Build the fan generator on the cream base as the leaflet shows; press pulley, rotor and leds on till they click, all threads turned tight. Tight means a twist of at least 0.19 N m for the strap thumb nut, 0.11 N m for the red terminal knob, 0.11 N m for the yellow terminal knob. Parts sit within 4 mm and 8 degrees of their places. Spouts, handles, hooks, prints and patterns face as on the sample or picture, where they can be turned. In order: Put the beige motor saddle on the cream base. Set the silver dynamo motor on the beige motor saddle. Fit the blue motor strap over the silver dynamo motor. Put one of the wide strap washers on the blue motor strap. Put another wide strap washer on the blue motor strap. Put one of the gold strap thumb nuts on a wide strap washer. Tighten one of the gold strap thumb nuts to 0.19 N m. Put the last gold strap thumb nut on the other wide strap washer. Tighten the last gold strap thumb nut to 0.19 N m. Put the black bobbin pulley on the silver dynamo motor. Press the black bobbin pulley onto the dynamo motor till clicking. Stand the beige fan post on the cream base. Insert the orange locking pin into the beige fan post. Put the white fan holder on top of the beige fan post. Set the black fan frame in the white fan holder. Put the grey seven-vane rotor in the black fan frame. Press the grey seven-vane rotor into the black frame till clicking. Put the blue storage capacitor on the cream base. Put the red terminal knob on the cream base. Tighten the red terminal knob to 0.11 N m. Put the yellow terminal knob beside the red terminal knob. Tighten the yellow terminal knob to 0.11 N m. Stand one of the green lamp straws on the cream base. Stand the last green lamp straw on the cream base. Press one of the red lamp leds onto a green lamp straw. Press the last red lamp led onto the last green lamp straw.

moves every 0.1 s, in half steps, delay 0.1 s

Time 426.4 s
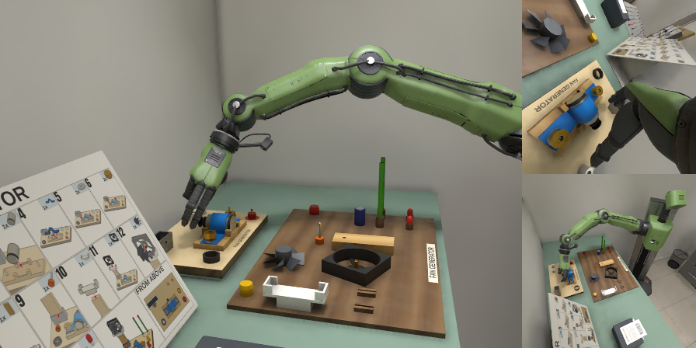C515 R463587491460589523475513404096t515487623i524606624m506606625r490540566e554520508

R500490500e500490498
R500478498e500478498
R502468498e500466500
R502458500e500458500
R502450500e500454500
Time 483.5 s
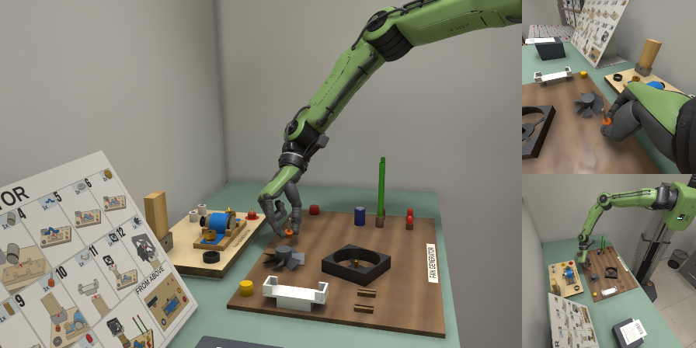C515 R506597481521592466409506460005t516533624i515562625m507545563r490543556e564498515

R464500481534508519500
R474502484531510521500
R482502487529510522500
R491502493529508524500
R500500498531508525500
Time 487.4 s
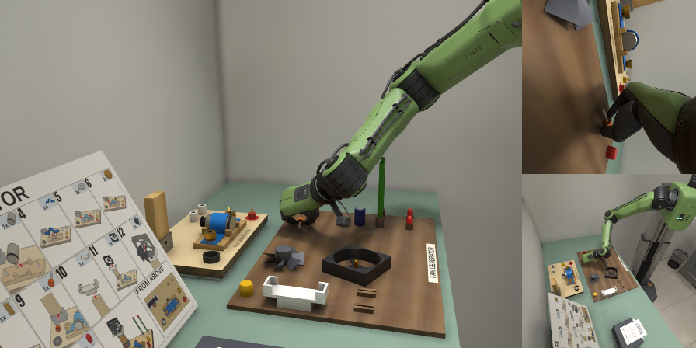C515 R518603509515569570402501520009t516531624i515565625m507545563r490543556e582529513

Rt500492500i500507500m500498503r500499504
Rt500491501i500507500m500498505r500499505
Rt500492501i500506500m500500506r500499505
Rt500497500i500504500m500500506r500499505
Rt500499500m500500506r500499505
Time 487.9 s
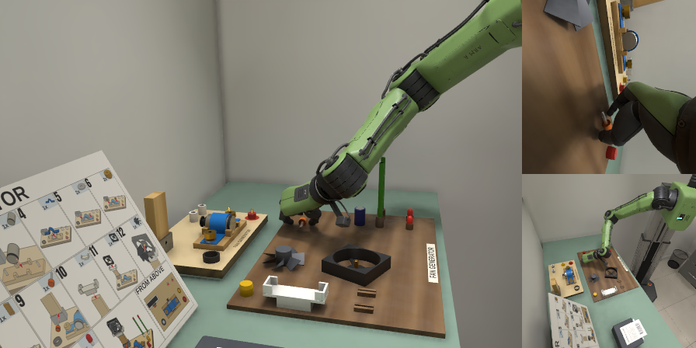C515 R518603509515569570402501520022t515521624i515573625m507543571r490541563e582529513

Rt500501500
Rt500503500i500499500
Rt500508499i500494499m500500499r500500499
Rt501508499i501492499m500500497r500500497
R501498496t501507499i501493499
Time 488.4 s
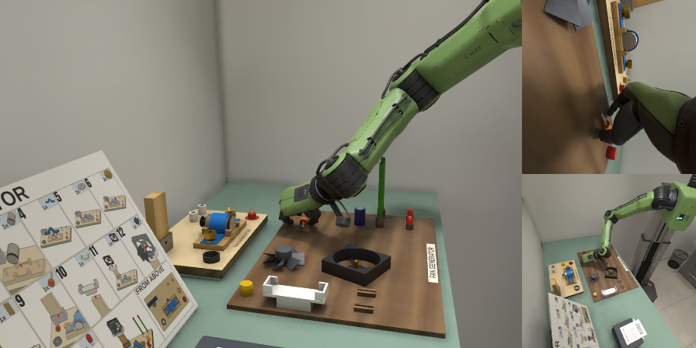C515 R518603509515569570402501520013t515528624i515569625m507543572r490541565e582529513

R495488479493494507500t500496501i500502501m500500502r500500502
R490476458486488512500t499493501m500500502
R488468444481482518500i499504501m500500502
R489466436475480519500t500497500m499501501
R487468436471478518500
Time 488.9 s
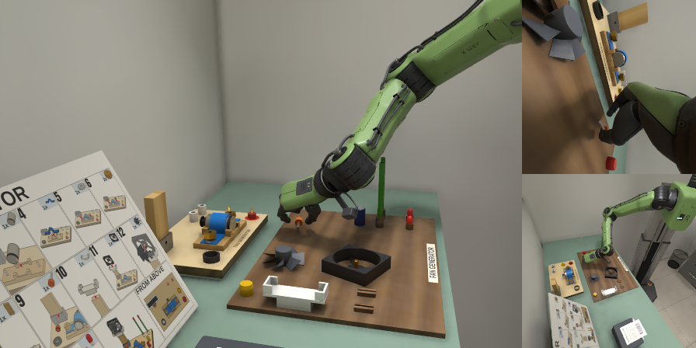C515 R515597498499579562401492510019t515523625i515570626m507543573r490541566e579522516

R484472441469480516500
R479480449468482514500m500500501
R472488456466484511500
R465494463463486507500
R460500466461488503500
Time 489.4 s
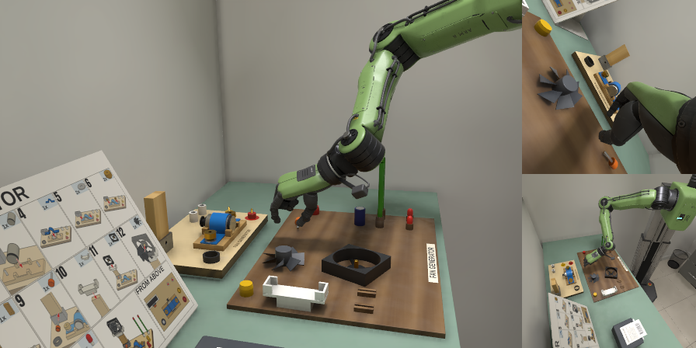C515 R508593484481592535402481498019t515523624i515571626m506543574r490541566e569504517

R456502470462490497500
R456504472463492493500
R455502474461494490500
R457500476461496488500
R463496479462496487500
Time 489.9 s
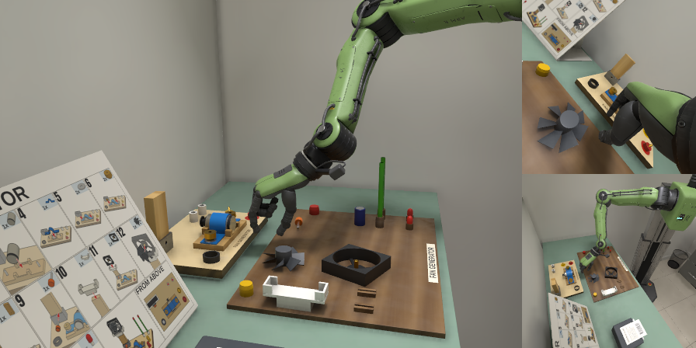C515 R497594476486599501401486497019t515523624i515571626m506543574r490541566e559493511

R468494481463496487500
R476494483463498487500
R486494486462498487500
R493494489462496487500
R503494492463494487500
